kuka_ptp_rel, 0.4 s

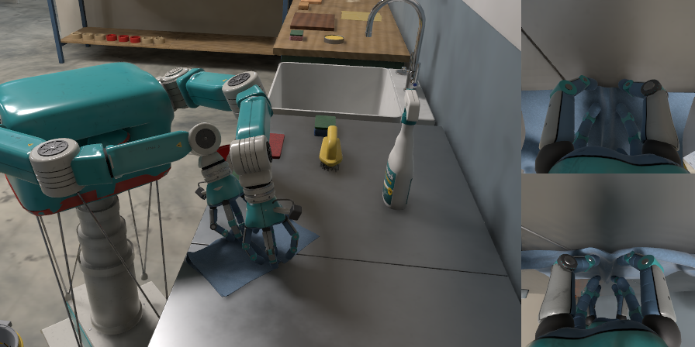R joints 102 4 -66 57 58 -82 20, 582 121 21, 55 8 -83, 48 79 39, 40, tips 0 -25 122, 25 0 122, 0 29 123, -29 0 123. L joints 108 30 -94 50 -81 73 5, 679 131 18, 33 3 -94, 76 -60 25, 40, tips 0 28 123, 29 0 123, 0 -25 122, -26 0 122. Torso joints 297. Camera 1265 -362 653, -68 53 -50, 60 80 2

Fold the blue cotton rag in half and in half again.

R: PTP_REL {A1 -0.44, A2 0.47, A3 -0.14, A4 1.57, A5 -0.28, A6 -0.39, A7 0.91}
R: GRIP(27.9)
R: SET_thumb({thumb_x 0.0, thumb_y 7.7, thumb_z -0.1})
R: SET_index({index_x -7.3, index_y 0.0, index_z -0.2})
R: SET_middle({middle_x 0.0, middle_y -6.2, middle_z 0.0})
R: SET_ring({ring_x 5.5, ring_y 0.0, ring_z 0.0})
L: PTP_REL {A1 0.10, A2 0.64, A3 -0.18, A4 1.85, A5 -0.25, A6 -0.26, A7 1.24}
L: GRIP(29.5)
L: SET_thumb({thumb_x 0.0, thumb_y -6.0, thumb_z 0.0})
L: SET_index({index_x -5.3, index_y 0.0, index_z 0.0})
L: SET_middle({middle_x 0.0, middle_y 4.7, middle_z -0.3})
L: SET_ring({ring_x 5.8, ring_y 0.0, ring_z 0.4})
